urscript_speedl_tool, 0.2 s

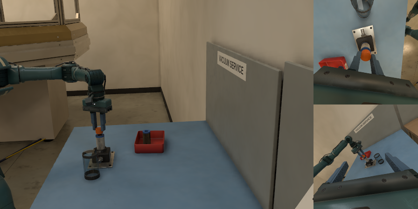R -557 312 988, 91 8 40, 34 40 -85, 110. L -252 446 1248, 0 100 0, -93 0 38, 28. Base. Camera 596, -1 27 96, 100 3 0

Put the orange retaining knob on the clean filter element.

speedl(in_tool([0.000, 0.000, 0.000, 0.00, 0.00, 0.00]), a=5) # right
rq_move(0) # right
speedl(in_tool([0.002, -0.001, 0.015, -0.02, -0.01, 2.02]), a=5) # left
rq_move(211) # left
set_base([0.000, 0.000, 0.00])
